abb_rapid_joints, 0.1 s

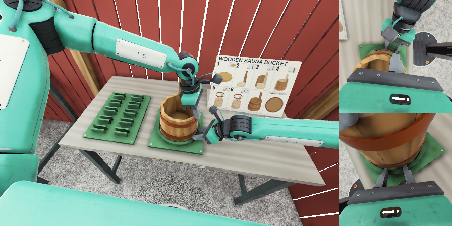R joints 84 48 -110 122 -122 33 24, 503 -70 850, 27 60 -75, 90 -44 -2, 44. L joints 113 19 -114 104 -59 53 -31, 498 -47 986, -11 -33 -94, -97 23 3, 0. Torso joints 600. Base. Camera 130 12 1390, 66 10 -74, 15 -99 0
T_ROB_R: MoveAbsJ [84.3,47.7,-109.5,122.2,-121.7,32.6,23.8], vmax, fine, tool0;
T_ROB_R: g_MoveTo 43.6;
T_ROB_L: MoveAbsJ [112.8,18.6,-113.6,104.3,-59.5,53.1,-31.0], vmax, fine, tool0;
T_ROB_L: g_MoveTo 0.0;
Set_torso [599.5];
Set_base [0.0,0.0,0.0];

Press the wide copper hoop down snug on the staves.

T_ROB_R: MoveAbsJ [80.7,50.1,-108.0,122.5,-127.8,27.2,25.5], vmax, fine, tool0;
T_ROB_L: MoveAbsJ [112.3,18.3,-113.9,104.2,-59.7,52.8,-31.1], vmax, fine, tool0;
Set_torso [598.7];
Set_base [0.1,0.2,0.0];
